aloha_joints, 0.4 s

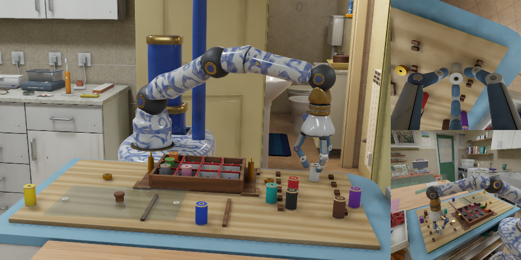R joints -54 57 23 46 -19 80 -8, 345 551 63, -1 0 -100, 21 98 0, 35, tips 0 -25 147, 23 13 147, -22 13 147. Torso joints 478. Base. Camera 1690 409 501, -96 -15 -25, -15 99 1
[-0.938, 0.988, 0.400, 0.801, -0.329, 1.405, -0.132, 0.25, 0.000, -0.025, 0.147, 0.023, 0.013, 0.147, -0.022, 0.013, 0.147, 0.478, 0.000, 0.000, 0.000]

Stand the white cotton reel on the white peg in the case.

[-0.937, 0.989, 0.399, 0.807, -0.329, 1.398, -0.132, 0.08, 0.000, -0.017, 0.147, 0.017, 0.010, 0.147, -0.014, 0.008, 0.147, 0.478, 0.000, 0.000, 0.000]
